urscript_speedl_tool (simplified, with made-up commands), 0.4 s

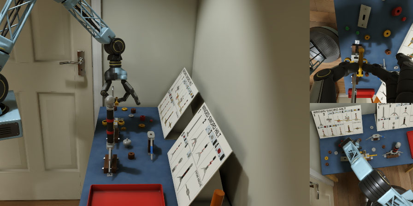R -164 619 1525, 7 98 -21, 99 -5 11, 6, tips 0 -18 158, 30 103 172, 0 11 160, -30 104 172. Camera 791, 2 37 93, 100 -4 0

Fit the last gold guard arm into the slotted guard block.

speedl(in_tool([0.013, -0.036, 0.102, 0.01, -0.01, 0.08]), a=5)
rq_move(255)
set_thumb([0.000, 0.000, 0.000])
set_index([0.000, 0.000, 0.000])
set_middle([0.000, 0.000, 0.000])
set_ring([0.000, 0.000, 0.000])
